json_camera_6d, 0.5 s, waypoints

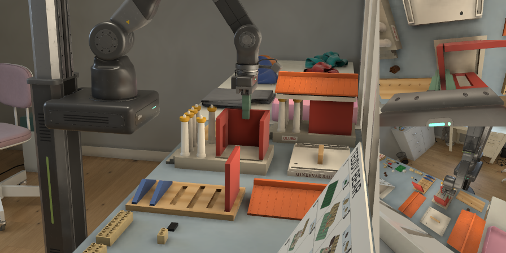R 169 -37 1595, 1 96 26, -26 26 -93, 12. Base. Camera 521, -1 -96 -27
{"arm": {"position": [0.169, -0.037, 1.595], "rotation": [0.964, 0.059, -0.258, -0.265, 0.258, -0.929], "gripper": 0.012}, "base": [0.000, 0.000, 0.000]}

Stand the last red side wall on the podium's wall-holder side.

{"arm": {"position": [0.169, -0.036, 1.594], "rotation": [0.964, 0.060, -0.258, -0.265, 0.259, -0.929], "gripper": 0.023}, "base": [0.000, 0.000, 0.000]}
